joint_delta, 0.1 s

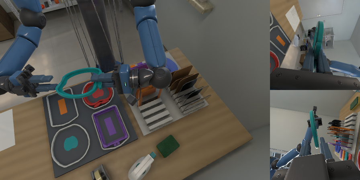R joints 35 10 74 95 -104 -23, 498 -245 296, 35 93 12, 34 -1 -94, 28. L joints -9 39 40 81 -100 149, 559 -85 315, -35 -93 -11, -33 1 94, 13. Torso joints 830. Base. Camera 865 -46 741, -46 16 -87, 33 94 0

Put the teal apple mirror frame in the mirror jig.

R500502497500500499500 L499502495500501498487 B490545491
